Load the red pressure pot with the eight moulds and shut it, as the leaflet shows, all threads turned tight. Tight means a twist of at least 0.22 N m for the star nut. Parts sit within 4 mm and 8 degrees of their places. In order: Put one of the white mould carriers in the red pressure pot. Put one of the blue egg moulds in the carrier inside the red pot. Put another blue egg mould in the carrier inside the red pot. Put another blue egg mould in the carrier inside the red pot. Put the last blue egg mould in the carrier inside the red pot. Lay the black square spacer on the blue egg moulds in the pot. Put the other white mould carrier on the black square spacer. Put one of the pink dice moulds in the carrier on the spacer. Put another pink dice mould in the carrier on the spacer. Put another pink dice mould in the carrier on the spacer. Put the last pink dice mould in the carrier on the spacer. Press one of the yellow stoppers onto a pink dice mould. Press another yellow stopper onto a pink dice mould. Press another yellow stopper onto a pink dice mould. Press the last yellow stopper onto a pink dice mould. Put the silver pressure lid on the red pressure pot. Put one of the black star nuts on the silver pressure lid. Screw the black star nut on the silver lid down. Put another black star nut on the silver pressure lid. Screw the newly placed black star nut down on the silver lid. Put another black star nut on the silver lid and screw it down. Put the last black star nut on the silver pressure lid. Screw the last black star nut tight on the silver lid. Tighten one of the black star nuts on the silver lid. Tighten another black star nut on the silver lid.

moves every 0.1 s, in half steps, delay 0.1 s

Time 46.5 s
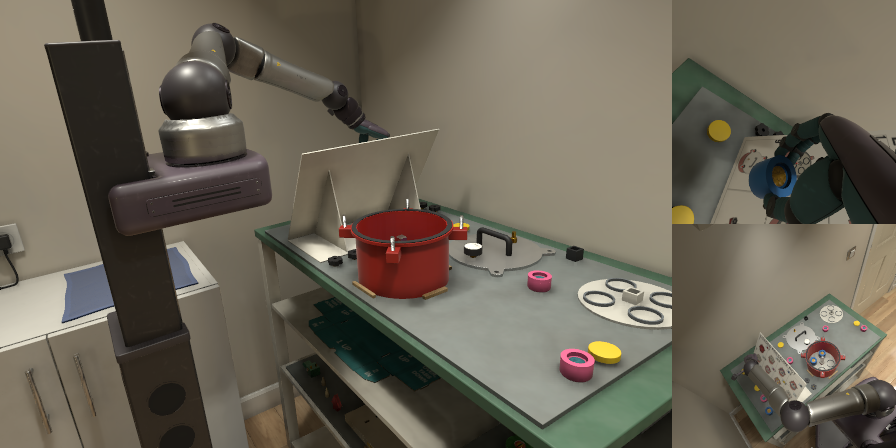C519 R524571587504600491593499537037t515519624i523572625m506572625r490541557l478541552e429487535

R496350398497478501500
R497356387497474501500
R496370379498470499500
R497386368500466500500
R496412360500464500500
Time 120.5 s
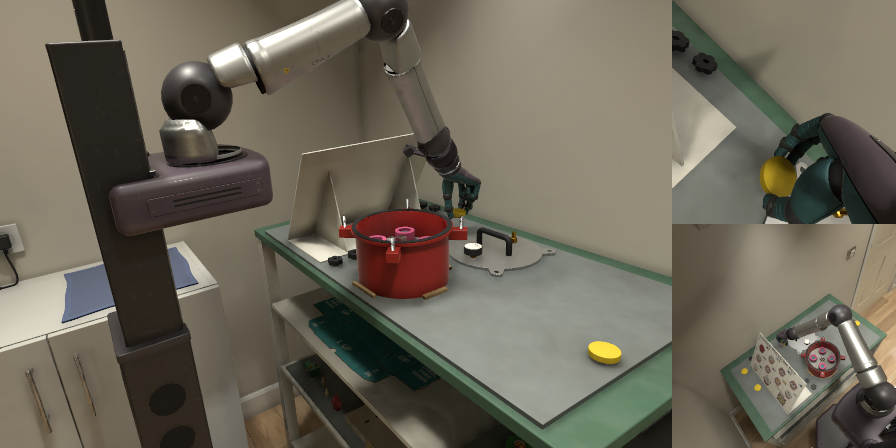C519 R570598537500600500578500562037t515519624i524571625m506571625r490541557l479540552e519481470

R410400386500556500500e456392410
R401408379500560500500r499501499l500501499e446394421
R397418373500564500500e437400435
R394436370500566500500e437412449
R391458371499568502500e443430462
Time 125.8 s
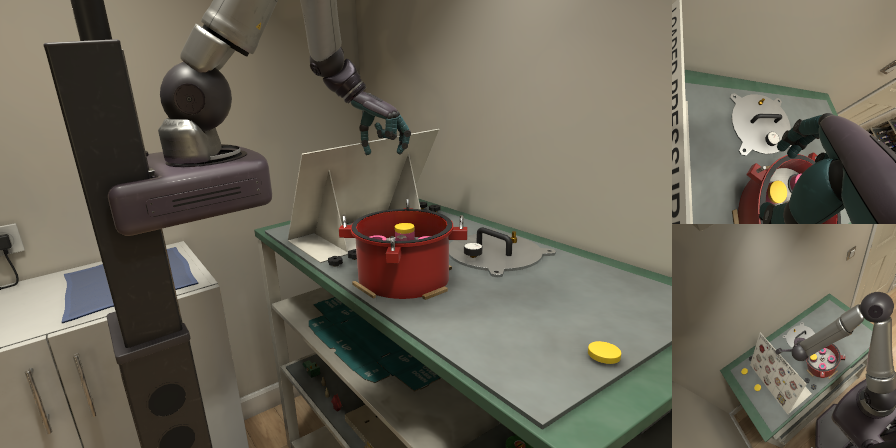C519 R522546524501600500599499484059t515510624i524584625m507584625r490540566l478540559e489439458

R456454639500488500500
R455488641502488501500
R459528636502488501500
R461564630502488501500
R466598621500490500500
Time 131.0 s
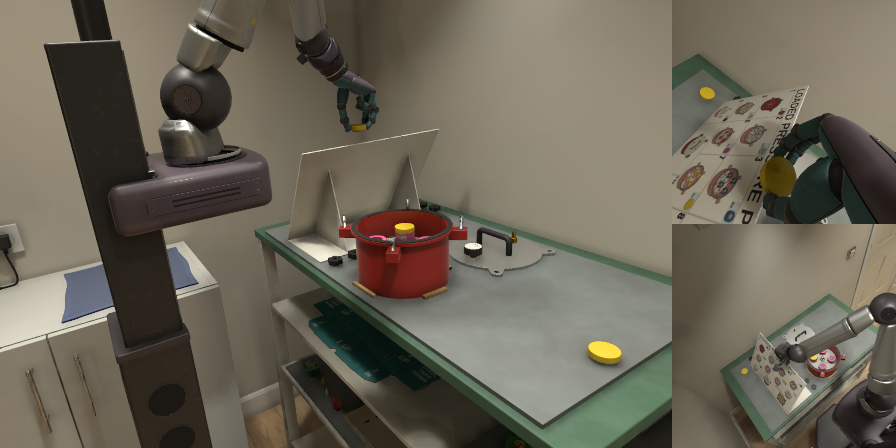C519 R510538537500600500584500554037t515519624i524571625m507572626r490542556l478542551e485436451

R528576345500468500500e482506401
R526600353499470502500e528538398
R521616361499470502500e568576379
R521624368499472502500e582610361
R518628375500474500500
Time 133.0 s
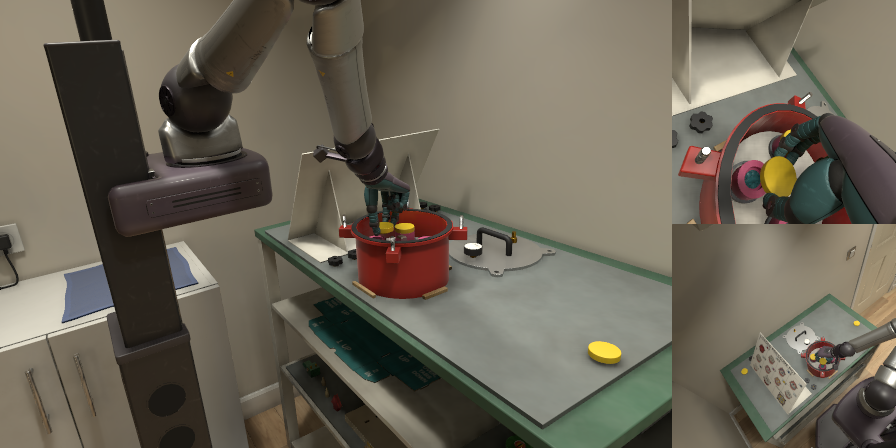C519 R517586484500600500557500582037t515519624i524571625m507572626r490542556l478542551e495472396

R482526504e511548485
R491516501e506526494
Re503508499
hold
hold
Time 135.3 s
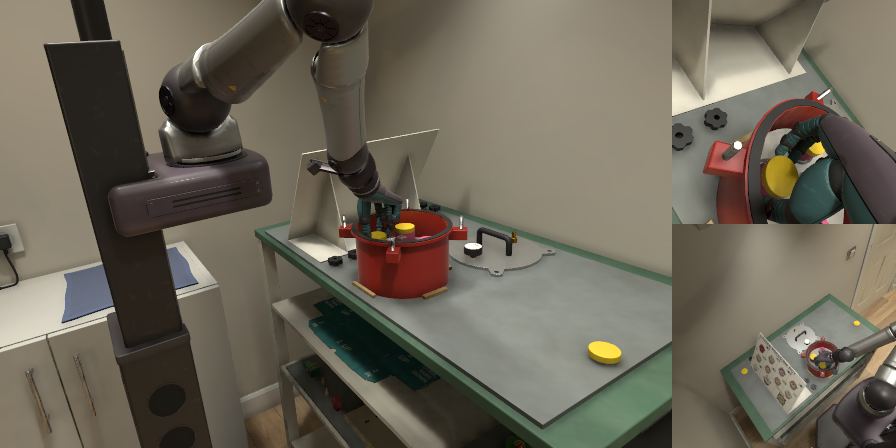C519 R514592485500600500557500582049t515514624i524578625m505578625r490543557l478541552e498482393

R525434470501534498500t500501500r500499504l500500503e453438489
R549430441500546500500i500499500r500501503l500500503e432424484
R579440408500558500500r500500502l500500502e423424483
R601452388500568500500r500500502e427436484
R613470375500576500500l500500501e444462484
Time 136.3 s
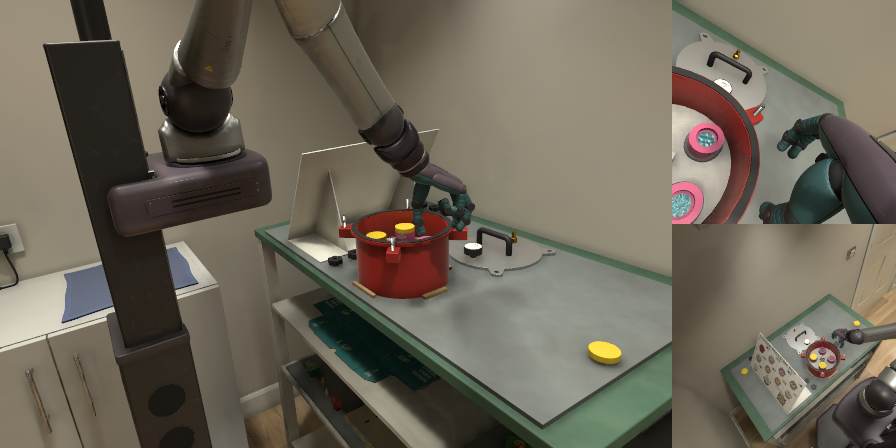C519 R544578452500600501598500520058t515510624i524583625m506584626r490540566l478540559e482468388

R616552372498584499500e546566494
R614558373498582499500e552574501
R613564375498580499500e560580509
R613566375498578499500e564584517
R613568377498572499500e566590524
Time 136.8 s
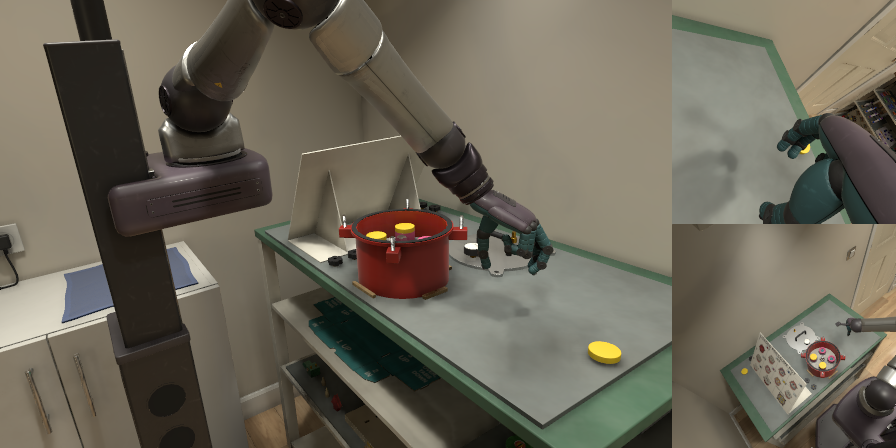C519 R570589423499600501591501459058t515510624i524583625m506584626r490540566l479539560e493484387

R609568380498564499500e563596527
R596562395498554499500
R577552414499544497500
R550534445499528497500
hold
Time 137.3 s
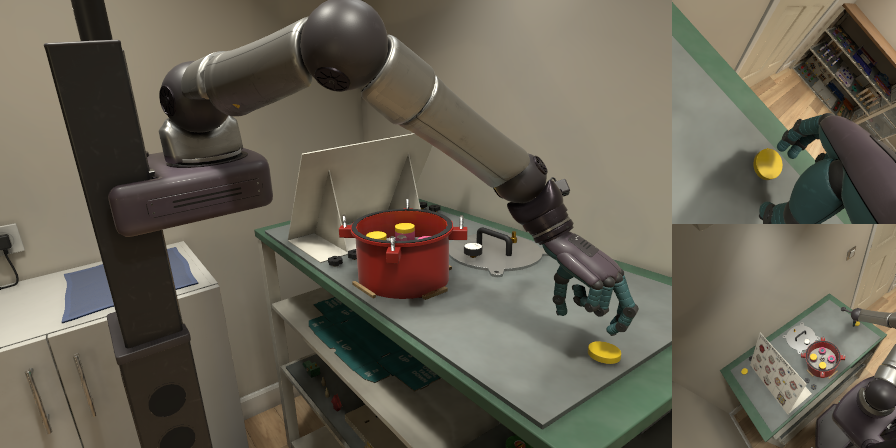C519 R589601403499600501569501428058t515510624i524583625m506584626r490540566l479539560e502498392

hold
hold
hold
hold
hold
hold
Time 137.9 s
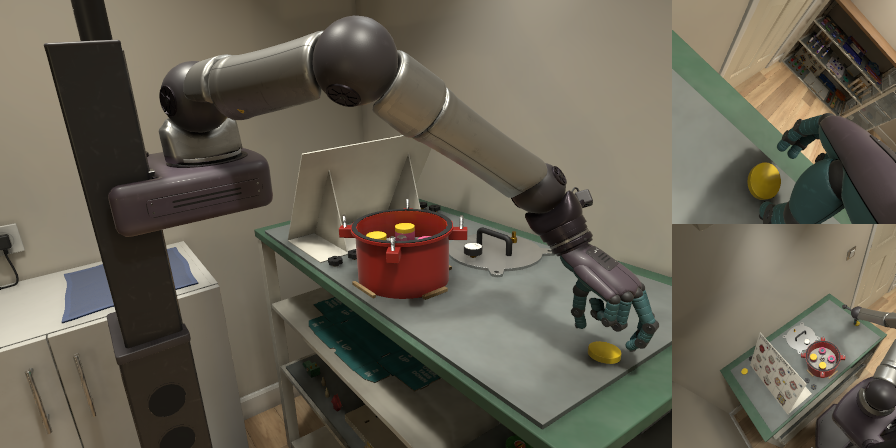C519 R592603400500600500565500424058t515510624i524583625m506584626r490540566l479539560e504501393

hold
R497496501
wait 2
R499514502t500505500i500494500m500495500
R499530502
R499544502t500505500i500495500m500495500
R500546500t500504500i500495500m500495500
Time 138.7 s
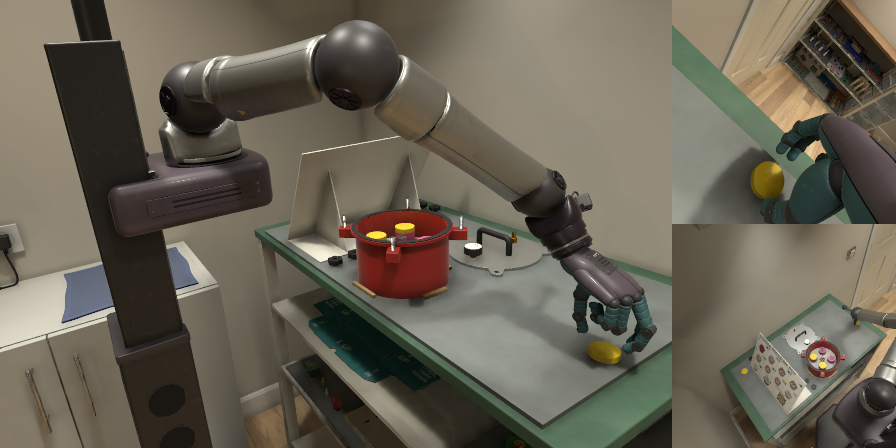C519 R593606400500600500565500424050t515514624i524578625m506579626r490540566l479539560e504502394

R497536501t500504500i500495500m500495500
R498522499t500504500i500495500m500495500
R497510501t500504500i500496500m500495500
R497504501t500504500i500496500m500494500
Rt500502499i499500500m500499499
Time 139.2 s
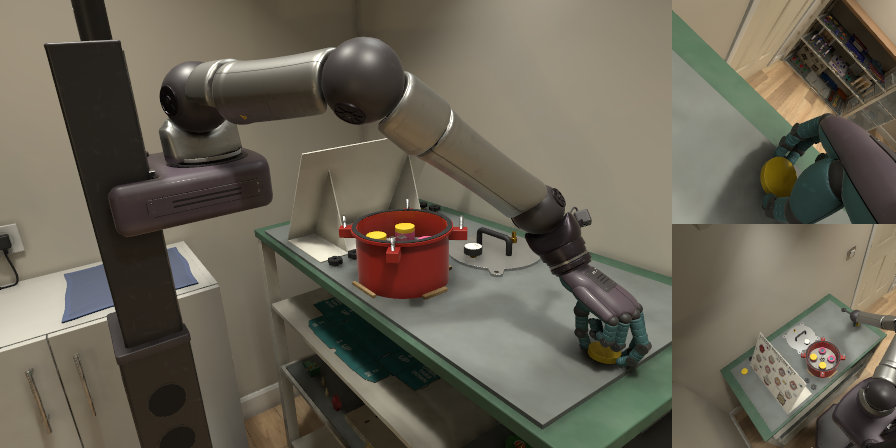C519 R593612400500600500565500424039t515518625i524572625m506573626r490540566l479539560e506507395

Rt500508499i499498500m500497499r500500498l500500499
Rt501513498i499496499m500495498r500500497l501500497
Ri500494499m500494498r500500497
Rt501513498i500493499m500492498r500500497l501501497
Rr500500497
R495486503500504500500i499494499r500500497l500500498
R492464506500508500500r500500497l500500498
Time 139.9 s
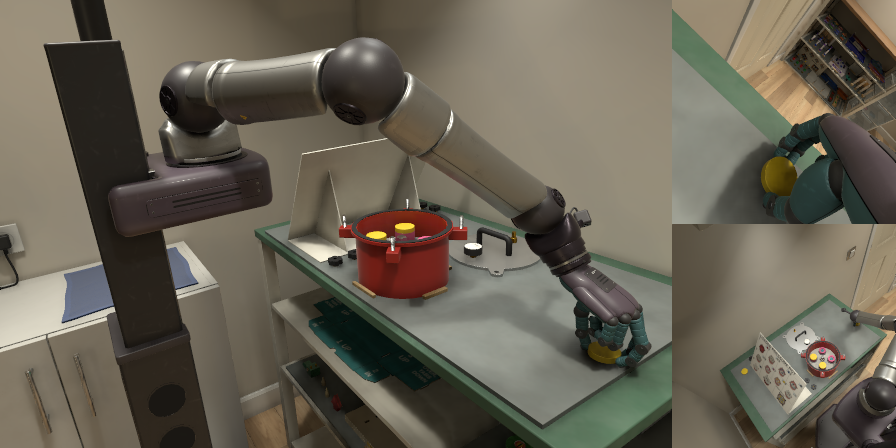C519 R593612400500600500565500424037t515520624i524571625m506572625r490540562l479540556e506507395

R480436523500516500500e496458499
R460414552500524500500r500501497l500501498e492438499
R439402583500532500500e497428509
R422402609500538500500e503424522
R410408624499542502500r499501499l500501499e508428532
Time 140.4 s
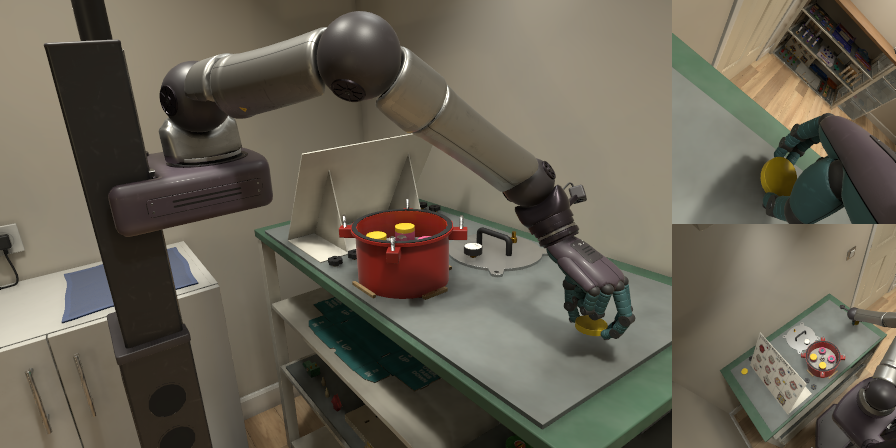C519 R587599408500600500553500415037t515520624i524571625m506572625r490541557l479540552e505495396

R402414630499544502500e514438540
R399420633499546502500e518448546
R396426636499548502500r500502499l500501499e525460552
R393432637499548502500
R391438639499546502500
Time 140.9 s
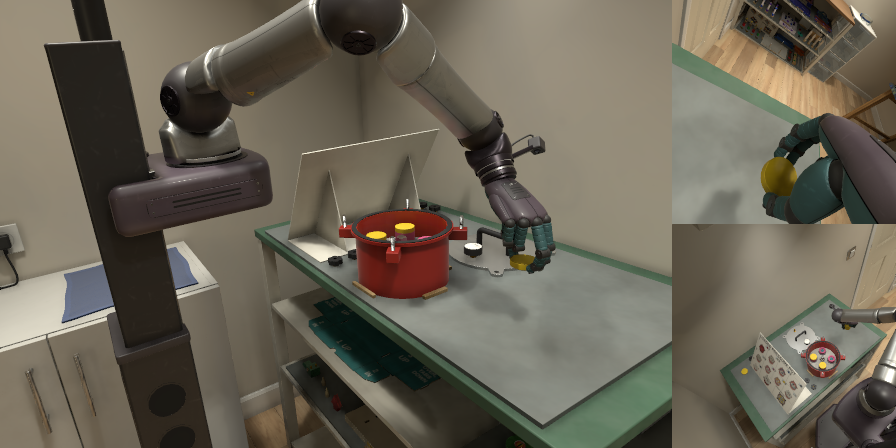C519 R570584431501600500528500404037t515520624i524571625m506572625r490542556l478542551e507486403

R389448642499544502500
R389462644499540502500
R391484645499536502500e542490596
R393510644499534502500e546506604
R404534630502528501500e546526604
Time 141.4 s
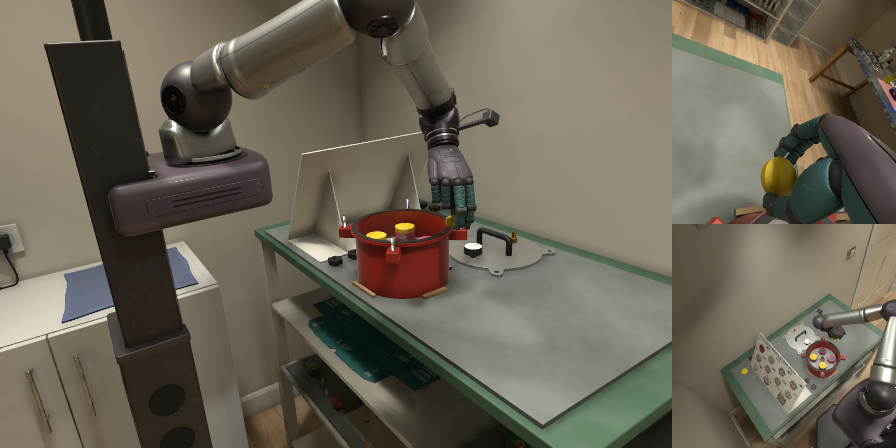C519 R549575459501600500499500400037t515520624i524571625m506572625r490543556l478542551e514481417

R422552609502524501500e542548588
R445552577502516501500
R469536542
hold
hold
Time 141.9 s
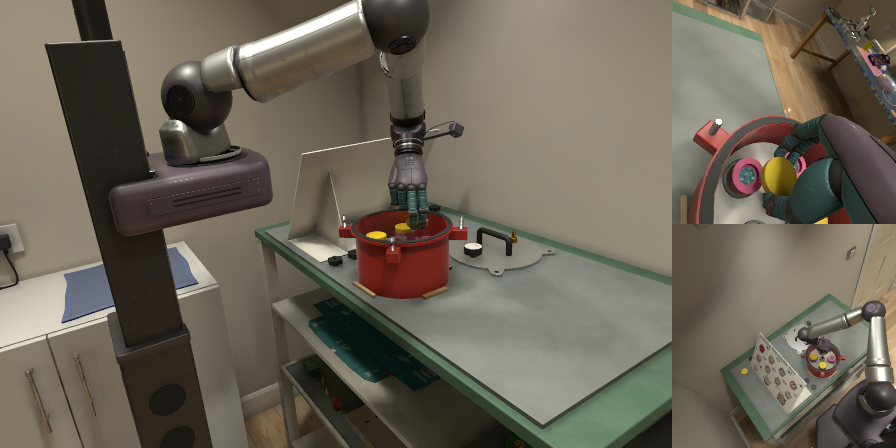C519 R535583479500600500484500401037t515520624i524571625m506572625r490543556l478542551e521488433

hold
hold
R519508494
R538520487
R540532486
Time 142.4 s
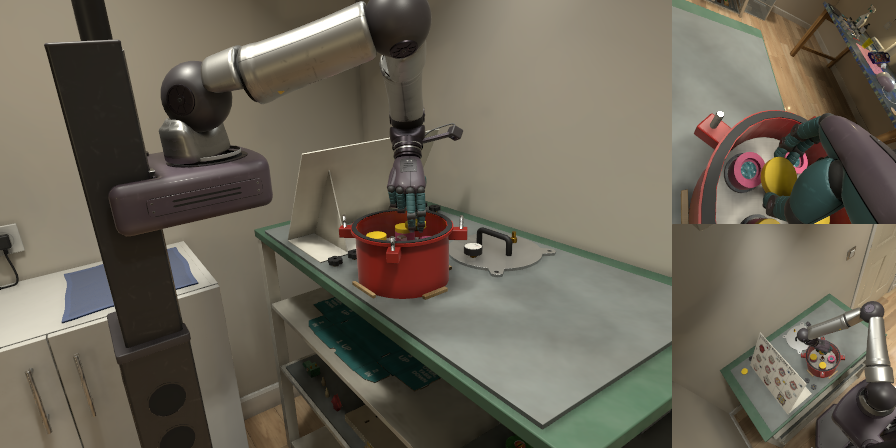C519 R536584480500600500483500401037t515520624i524571625m506572625r490543556l478542551e522488433

R532538487
R515530492
hold
hold
hold
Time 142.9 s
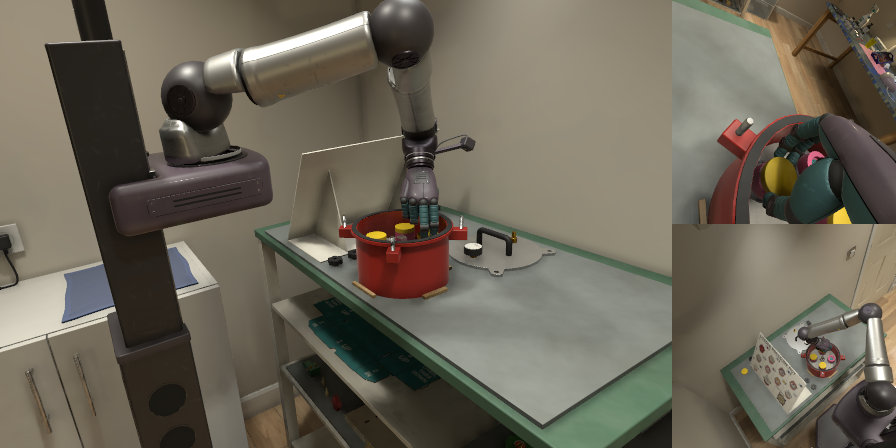C519 R541590478500600500483500401037t515520624i524571625m506572625r490543556l478542551e523492434

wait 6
R499502497t501524494i499488497m500488497r500500501l501499501
R499508497t503539486i498481494m500481493
R499516497t504545481i497478492m499478491
R498522499t504545481i497477493m499477491r500500499
R498528499l500500499
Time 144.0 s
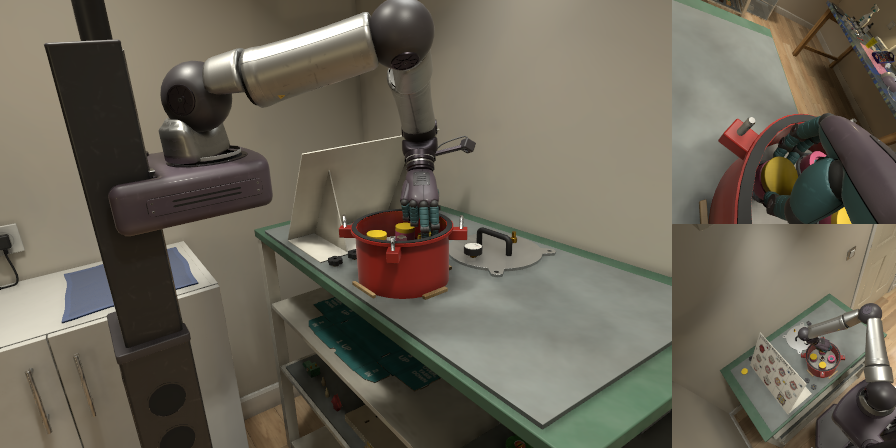C519 R541591478500600500483500401034t515521624i524570625m506572625r490543557l479541552e523493434

R496530499
R496528499t505545481
hold
R496524501
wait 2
R496514501499500502500t502525493i498489497m500488496
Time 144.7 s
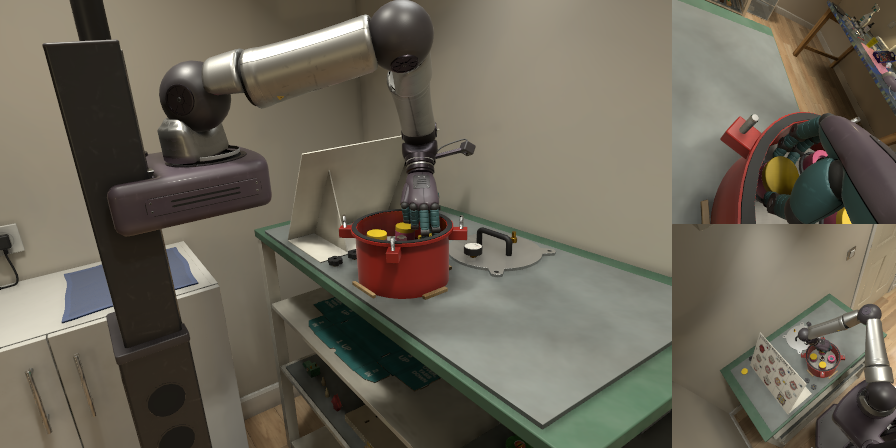C519 R541592478501600500483500401034t515521624i525569625m506572625r490543556l478541551e523494434

R496506501499498502500t499500500i500499500m500499500
R496500501t500498500i500502500m500502500
R496496501t500496500i500504500m500504501
R498492499t500491499i500510500m500510500r500499502l500499501
R498488499500498500500t500489499i499513500m500513500r500497503l501497503
R497470501500490500500t500493500i499509500m500507500r500498506l501498505
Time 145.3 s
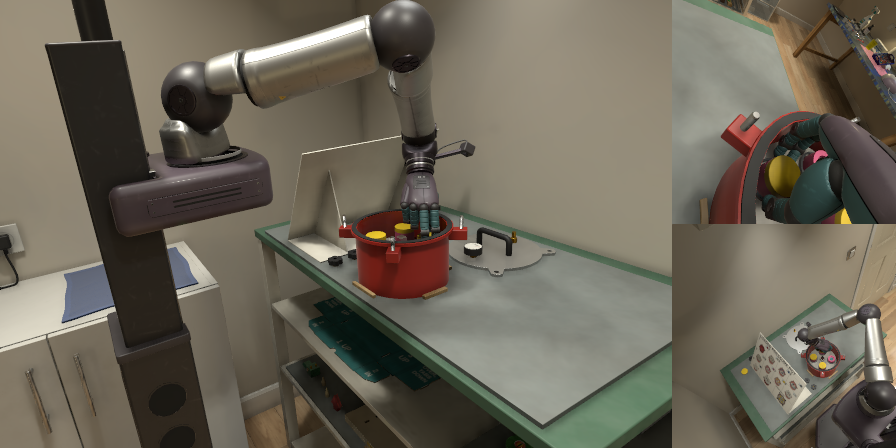C519 R541592478500600500484500401045t515515624i525575625m506577625r490542556l478541551e523493435

R496450507500478500500t500498500m500501500r500499504e492468493
R495424528500462500500t500501500i499500500r500500503
R492408550500450500500t500502500r500500502l500500502
R489396578500436500500r500500502
R486390599500428500500r500500502l500500502
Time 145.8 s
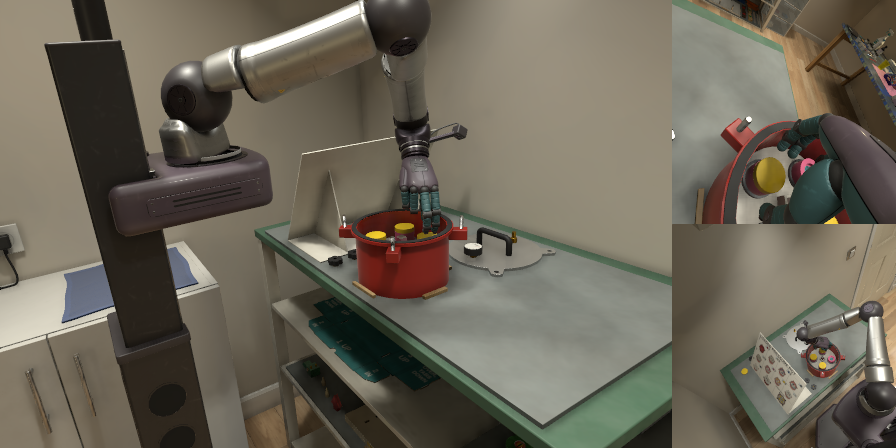C519 R541582481500600500501500400059t515509624i524583625m506583625r490540562l479539556e522486435

R484388617500422500500r500500502e483434558
R482388631500420500500r500500502l501500502e484442562
R481390639500418500500e482450566
R479392645501418498500l500500501e482454566
R480400649501418498500e482462566
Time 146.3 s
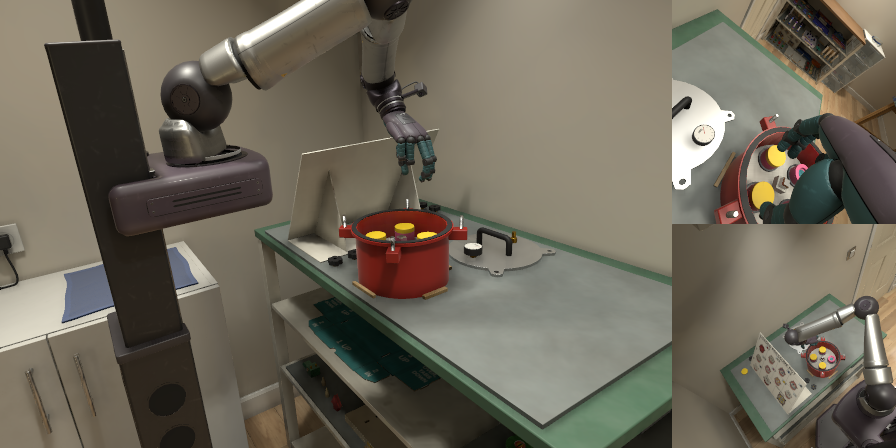C519 R538558507499600500556500417058t515510624i524583625m506583625r490540566l479539559e517471449

R479406653501416498500
R479418657500416500500
R480430660500418500500
R482450663502420501500
R482472661502422501500e497520577
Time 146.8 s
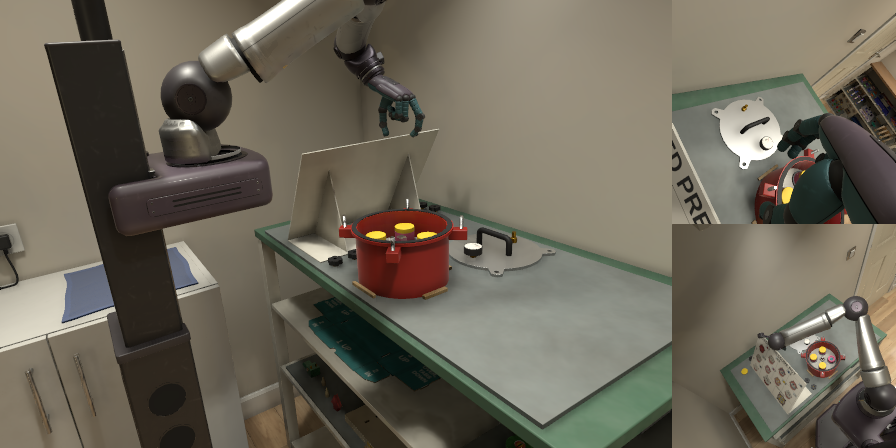C519 R534542535500600499590500456058t515510624i524583625m506583625r490540566l478539560e515467460

R485502657502426501500e503538579
R490530651503430499500e507554580
R495562642503436499500
R500588633503442499500
R505612624503448499500
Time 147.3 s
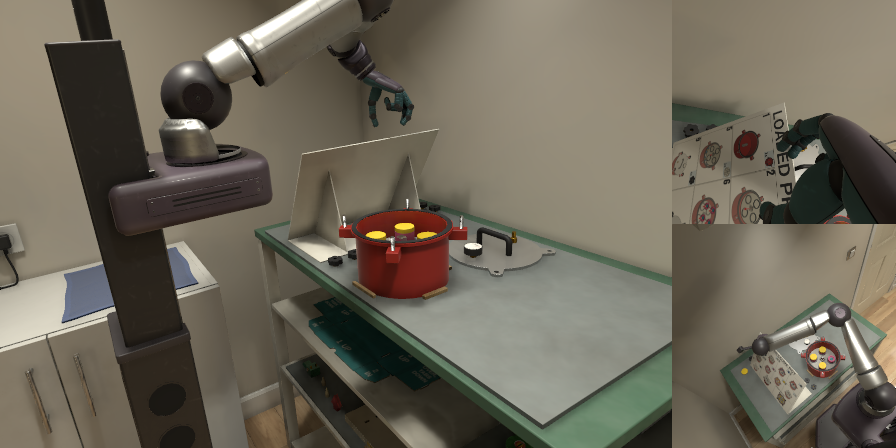C519 R532542567500600499600501505058t515510624i524583625m506583625r490540566l478539560e515474476

R508628614503452499500
R511640607502458501500
R511648601502462501500e489614577
R512652597503468499500e479618575
R512654590503472499500e468620576
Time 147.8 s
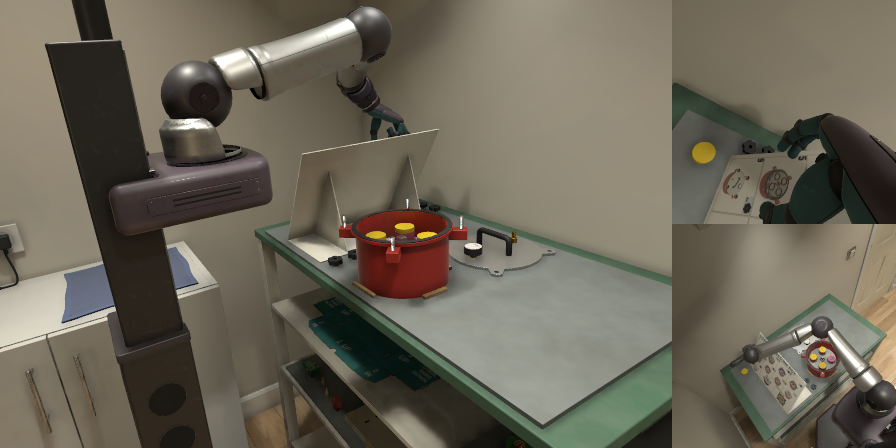C519 R533566591499600499593501537058t515510624i524583625m506583625r490540566l478539560e514492492

R512648584503478499500
R513638574503482499500
R511622563503488499500
R509602549501490498500
R506570532
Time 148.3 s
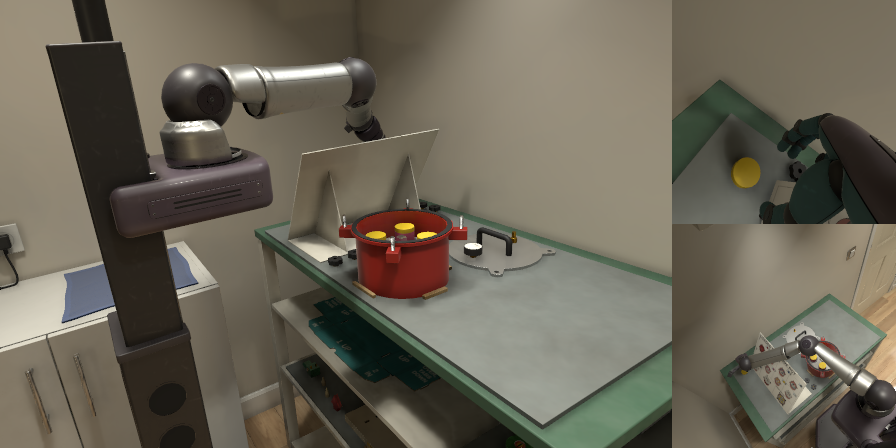C519 R536594609500600500585500552058t515510624i524583625m506583625r490540566l478539560e506514508

hold
R503514503502500501500
R501504496
hold
hold
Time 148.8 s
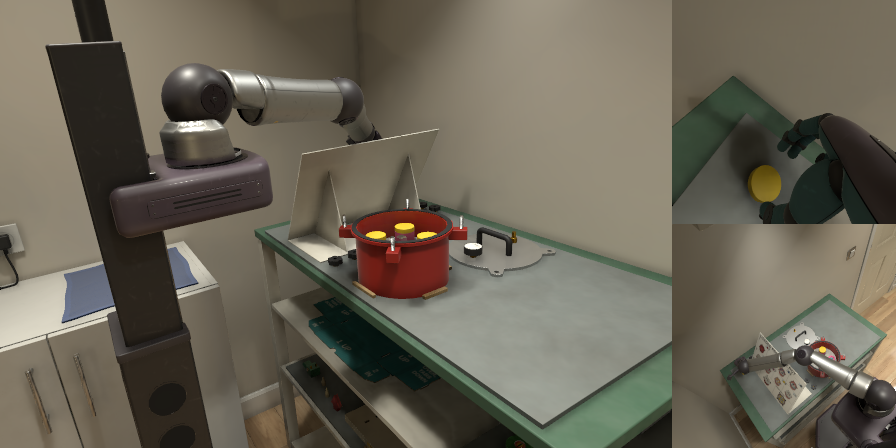C519 R537603613500600500584500554058t515510624i524583625m506583625r490540566l478539560e500521513

hold
hold
R500498494
hold
hold
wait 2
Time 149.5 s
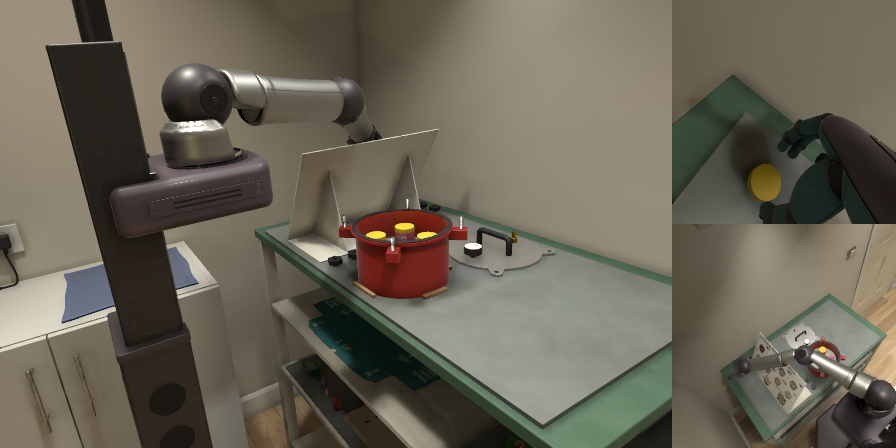C519 R537603613500600500584500554058t515510624i524583625m506583625r490540566l478539560e501521512

hold
Re491484509
Re487474513
Re482464522
Re480464521
Re479468525
Re478470522
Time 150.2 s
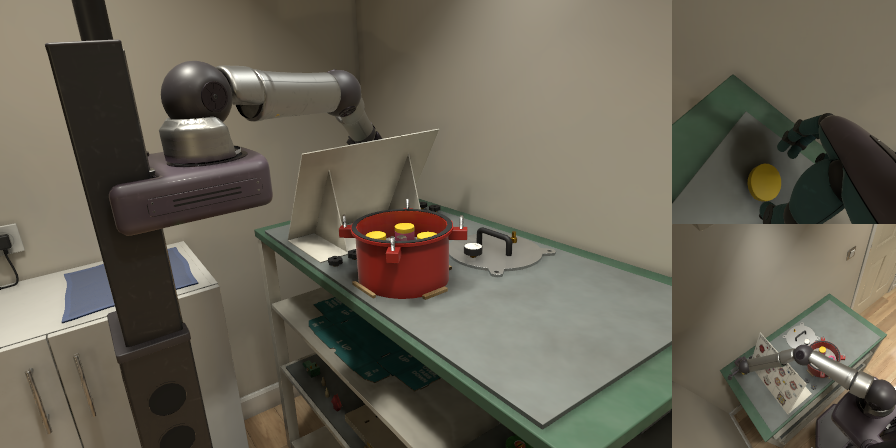C519 R537604613500600500584500554058t515510624i524583625m506583625r490540566l478539560e498515516

hold
hold
hold
hold
hold
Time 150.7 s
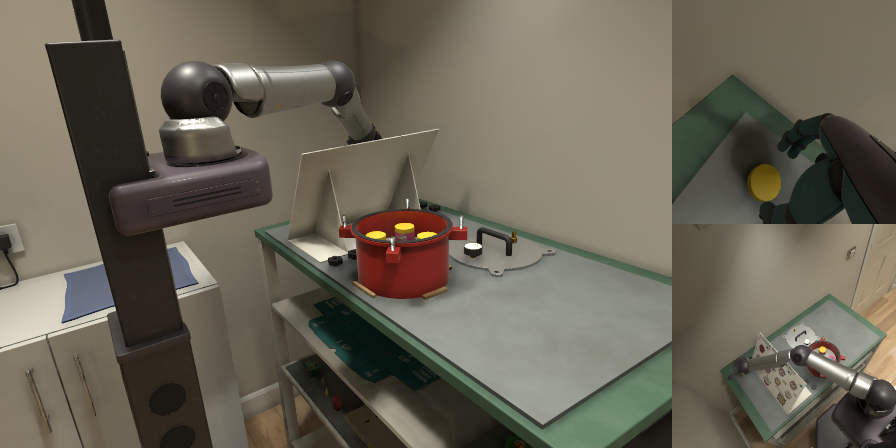C519 R537603613500600500584500554058t515510624i524583625m506583625r490540566l478539560e496512517

R497512495t500506500i500495500m500495500
R497528495
R497542495i500495500m500495500
R499546497t500504500i500495500m500495500
R499536497i500495500m500495500
R499522497t500504500i500495500m500495500
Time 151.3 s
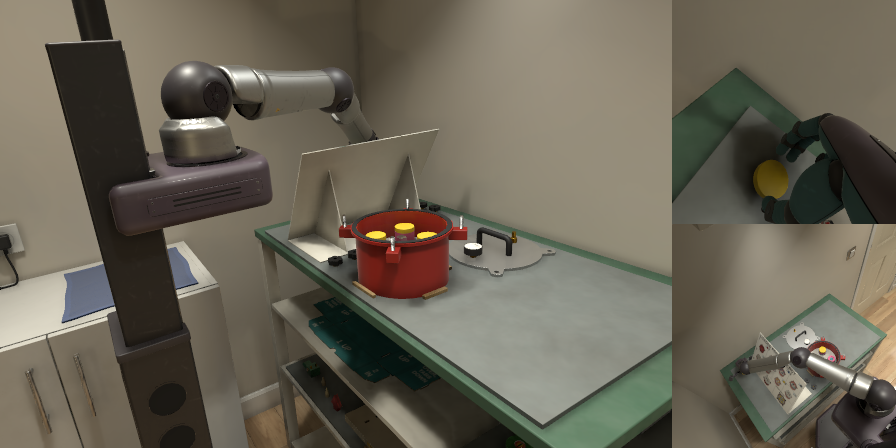C519 R537609612500600500584500554046t515516624i524577625m506577625r490540566l478539560e495516518

R499510496i500495500m500496500
Rt500499500i500495500m500495500
Rt500501500i500499500m500499500
Rt500507499i500499499m500498499r500500499l500501499
Rt500513498i499497499m500497499r500500497l501500497
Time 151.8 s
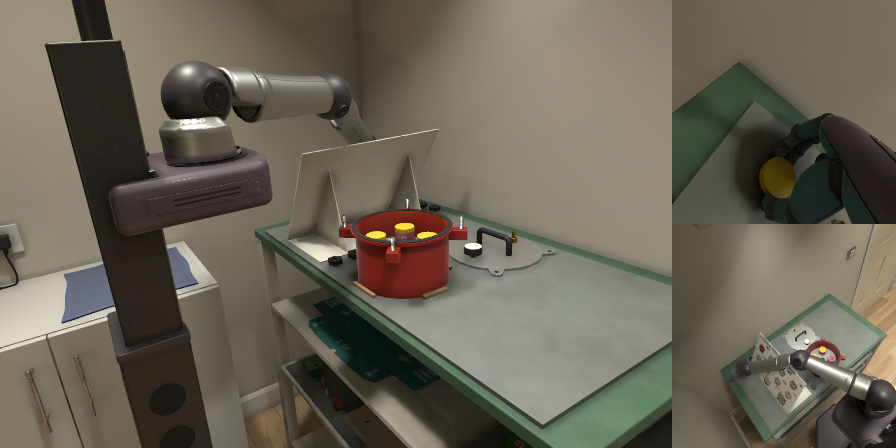C519 R537612613500600500584500554040t515517624i524571625m506572625r490540566l478539560e494519519

Rt501514498i499495499m500495499l501501497
Ri499494499r500500497
Rm500494498r500500497l501500498
R499486496l500500498
R497464491501496498500r500500497l500500498
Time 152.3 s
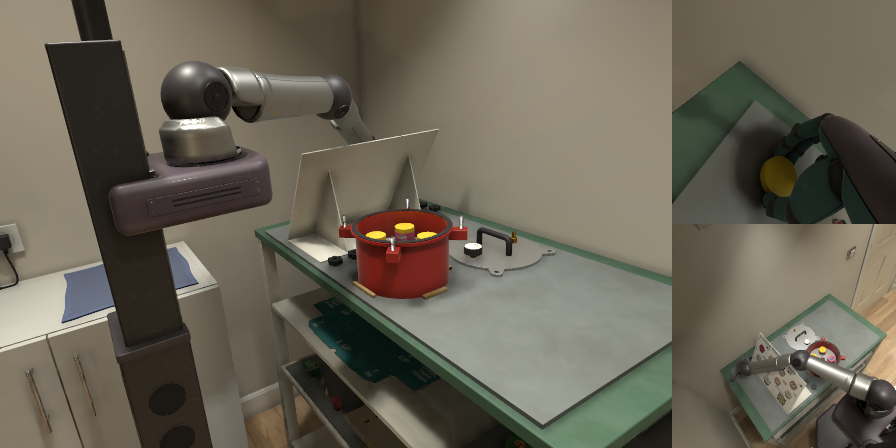C519 R537612612500600500584500554037t515520624i524572625m506572625r490540561l479540556e494519519

R497430478503492497500
R494396460504488493500t500512498r500501497l500501498e543372460
R490372442508482490500e542338442
R487356424509478486500e535322427
R485348411513474485500r499501499l500501498
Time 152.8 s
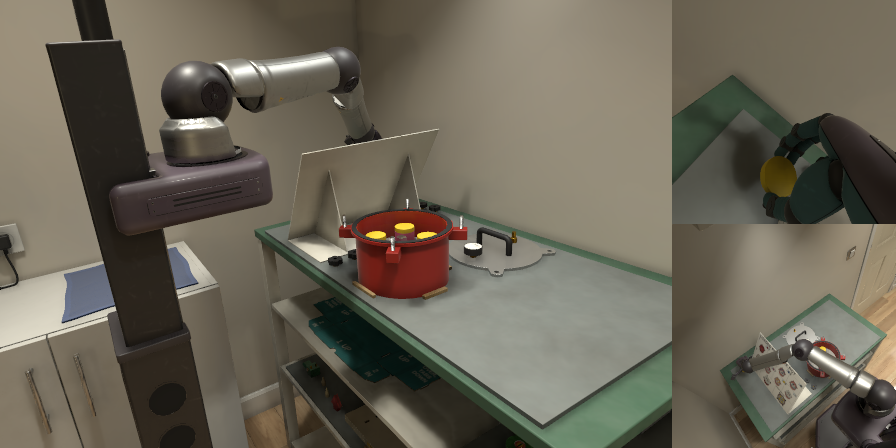C519 R536599608503600502581496559037t515520624i524572625m506572625r491541558l479541553e500502513

R485344400516470482500
R483346393518466483500
R480350388518462485500r500501499e504358360
R479354386515456488500e496372349
R481358380508452494500e474376350
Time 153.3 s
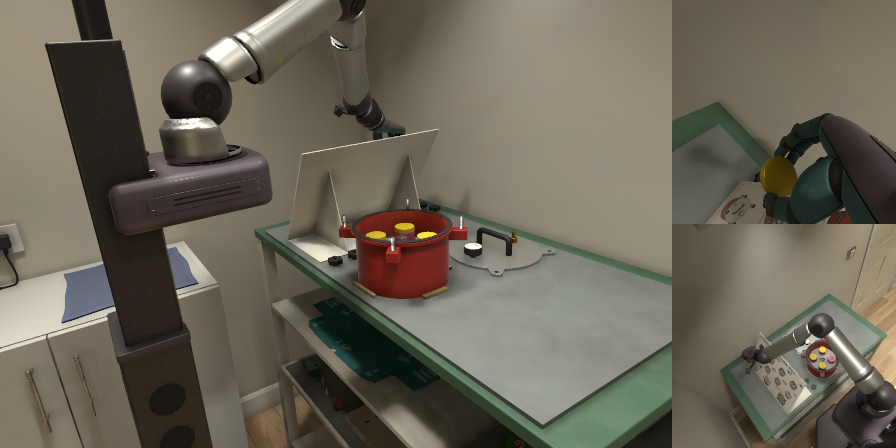C519 R534568591513598515566480572037t515520624i524572625m506572625r490542557l478542551e504467492

R483368374503446499500
R483380368497444501500
R485402362496440501500
R485426354493436502500
R489460349491434503500
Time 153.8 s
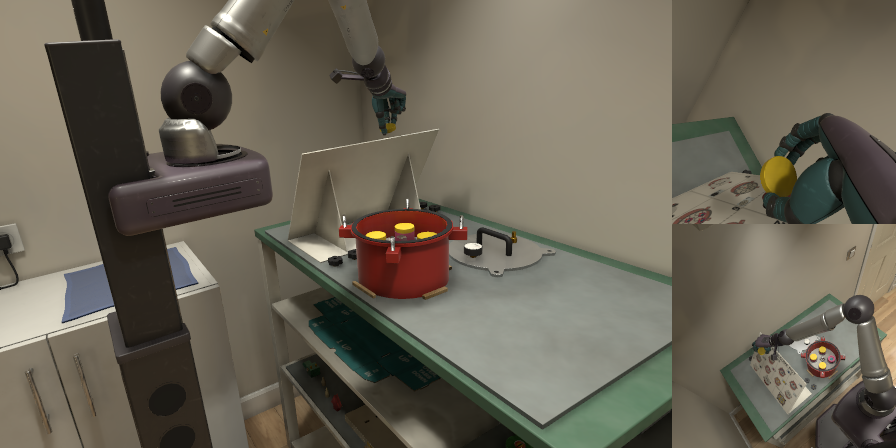C519 R531543566509597522536476590037t515520624i524572625m506572625r490542556l478542551e495444464

R491494343489432503500e479482423
R492526339489430503500e503502434
R492550339487428502500
R494568340485428499500
R496582343486428497500
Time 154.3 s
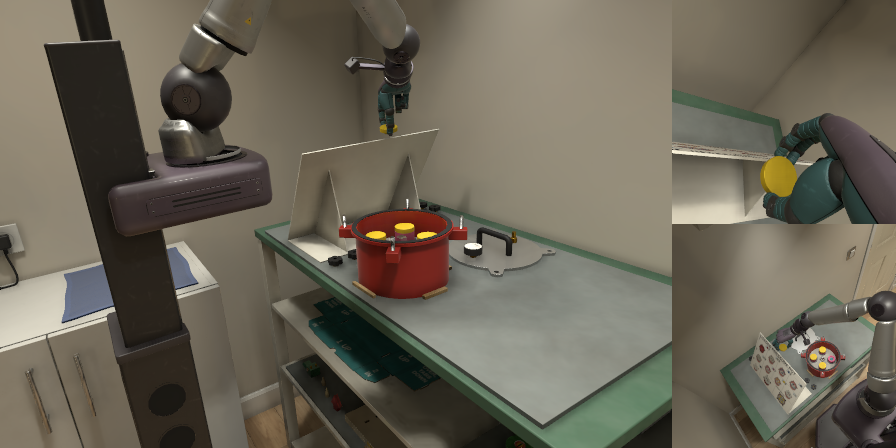C519 R528542536499599516492484598037t515520624i524572625m506572625r490542556l478542551e491439448

R494592346487430496500
R494598348487432496500
R492602352487434494500
R493604356489438494500
R493604363492442493500
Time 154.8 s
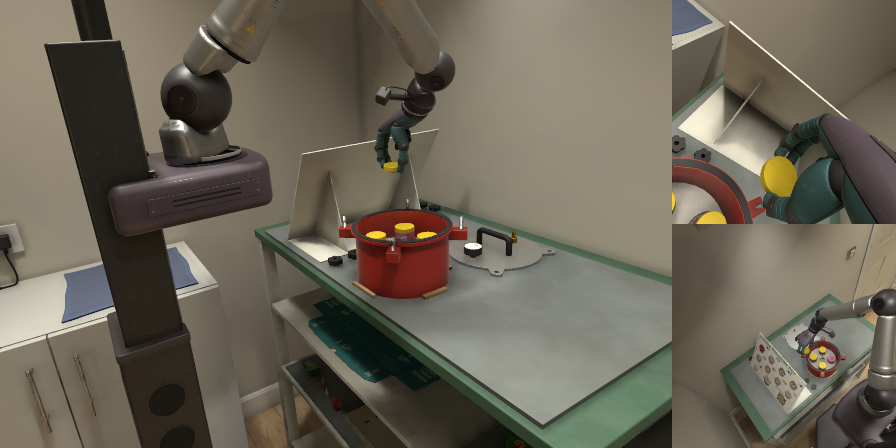C519 R527560505497600506448494585037t515520624i524572625m506572625r490542556l478542551e499448440

R492600371494448494500
R494590384495456496500
R494578399497464497500
R495558427496474499500
R496534456498484499500
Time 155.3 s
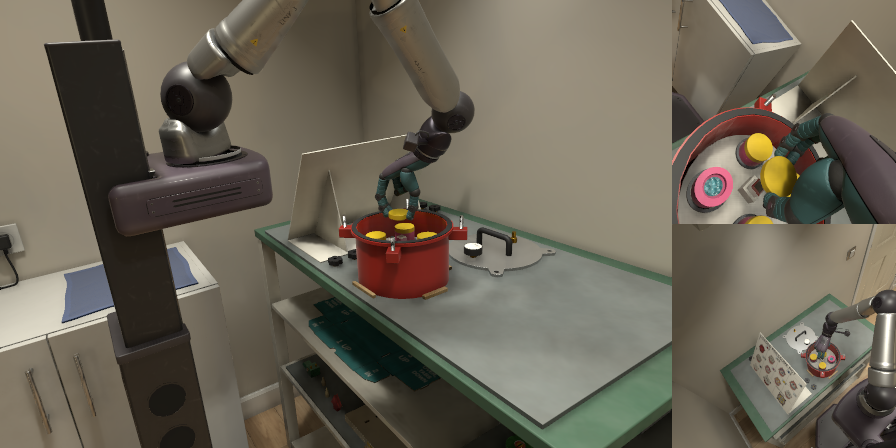C519 R526579479499600501422499563037t515520624i524572625m506572625r490542556l478542551e507458433

hold
R498504493
hold
hold
R498498499
hold
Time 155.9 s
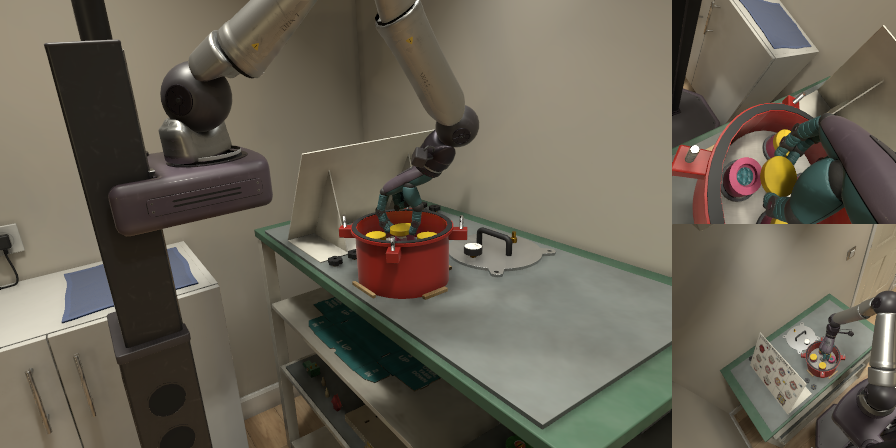C519 R526584474500600500418500557037t515520624i524572625m506572625r490542556l478542551e509461432

R497498501
R497498503
hold
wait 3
R490510480
R484522461
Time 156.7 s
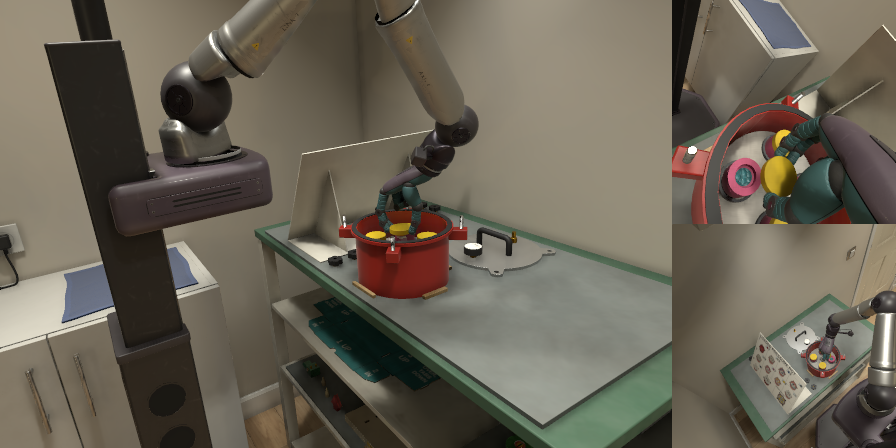C519 R526584474500600500418500557037t515520624i524572625m506572625r490542556l478542551e509461432

R482534458
R485536468e509518491
R491528484
hold
hold
